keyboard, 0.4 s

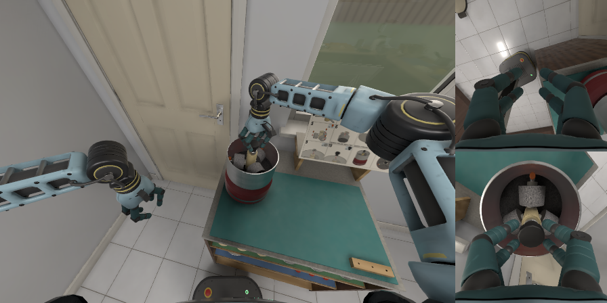R 104 412 425, 0 100 -1, -92 0 -40, 34, tips 19 -25 130, 19 25 130, -19 28 131, -19 -27 130. L -244 463 199, 0 100 0, 50 -1 87, 26, tips 18 21 131, 19 -21 131, -19 -21 131, -19 21 131. Base. Camera 1543, 0 73 68, 100 0 0

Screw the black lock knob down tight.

R> d8 r48 s14 q6 z11 index 0 -1 1 middle 0 -2 1 ring 0 2 1
